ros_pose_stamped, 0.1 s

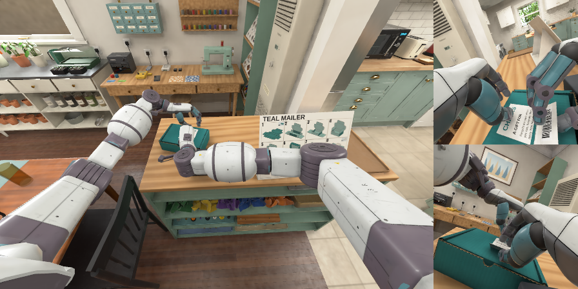R 702 229 97, 63 25 -74, 77 -5 64, 16, tips 22 40 153, 33 76 155, 9 75 155. L 796 201 101, -8 -44 -89, -43 82 -37, 26, tips 20 -35 153, 30 -81 155, 6 -81 154. Base. Head 6 46. Camera 122 8 660, 69 7 -72, 10 -99 0
right_pose: {position: {x: 0.7017, y: 0.2291, z: 0.0969}, orientation: {x: 0.646, y: 0.672, z: 0.332, w: 0.148}}
right_gripper: {position: 0.0155}
right_thumb: {thumb_x: 0.0216, thumb_y: 0.0398, thumb_z: 0.1528}
right_index: {index_x: 0.0335, index_y: 0.0760, index_z: 0.1546}
right_middle: {middle_x: 0.0094, middle_y: 0.0755, middle_z: 0.1547}
left_pose: {position: {x: 0.7961, y: 0.2014, z: 0.1009}, orientation: {x: 0.209, y: -0.950, z: 0.215, w: 0.088}}
left_gripper: {position: 0.0257}
left_thumb: {thumb_x: 0.0203, thumb_y: -0.0346, thumb_z: 0.1533}
left_index: {index_x: 0.0300, index_y: -0.0807, index_z: 0.1546}
left_middle: {middle_x: 0.0059, middle_y: -0.0807, middle_z: 0.1543}
base: {forward: 0.0000, left: 0.0000, turn_left: 0.000}
head: {pan: 0.100, tilt: 0.801}

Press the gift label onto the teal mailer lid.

right_pose: {position: {x: 0.7020, y: 0.2289, z: 0.0955}, orientation: {x: 0.646, y: 0.672, z: 0.331, w: 0.148}}
right_gripper: {position: 0.0250}
right_thumb: {thumb_x: 0.0193, thumb_y: 0.0300, thumb_z: 0.1542}
right_index: {index_x: 0.0335, index_y: 0.0767, index_z: 0.1549}
left_pose: {position: {x: 0.7839, y: 0.2031, z: 0.1029}, orientation: {x: 0.209, y: -0.950, z: 0.217, w: 0.088}}
left_gripper: {position: 0.0289}
left_thumb: {thumb_x: 0.0190, thumb_y: -0.0310, thumb_z: 0.1538}
left_index: {index_x: 0.0301, index_y: -0.0804, index_z: 0.1552}
left_middle: {middle_x: 0.0059, middle_y: -0.0808, middle_z: 0.1542}
